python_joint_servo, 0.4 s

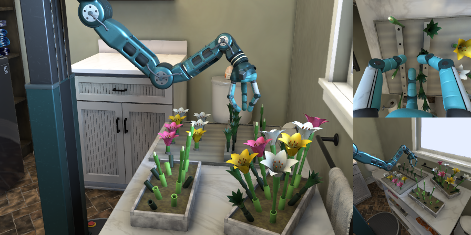R joints 2 41 85 -29 -85 -157, 634 -95 182, 6 -17 -98, -81 57 -15, 28, tips 0 -22 152, 19 11 152, -19 11 152. Torso joints 673. Base. Camera 527 -1429 585, -10 94 -32, 99 10 0
arm.servo_j([0.031, 0.718, 1.478, -0.501, -1.488, -2.734])
arm.gripper.move(0.028)
arm.move_thumb(0.000, -0.022, 0.152)
arm.move_index(0.019, 0.011, 0.152)
arm.move_middle(-0.019, 0.011, 0.152)
torso.move(0.673)
base.move(0.000, 0.000, 0.000)

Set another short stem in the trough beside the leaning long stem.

arm.servo_j([-0.015, 0.844, 1.164, -0.320, -1.258, -2.768])
arm.move_thumb(0.000, -0.023, 0.152)
